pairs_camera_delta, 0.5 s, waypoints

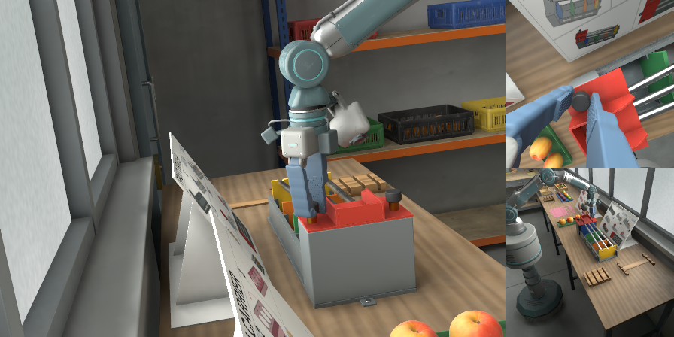R 110 67 1068, 10 96 25, 55 -26 79, 28. Base. Camera 1343, -11 -96 -24

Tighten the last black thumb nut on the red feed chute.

position x=+5 y=+2 z=-12 rotation rx=+5.6 ry=+52.8 rz=+13.7 grip=-27 | base forward=+0 left=+0 turn_left=+0.0
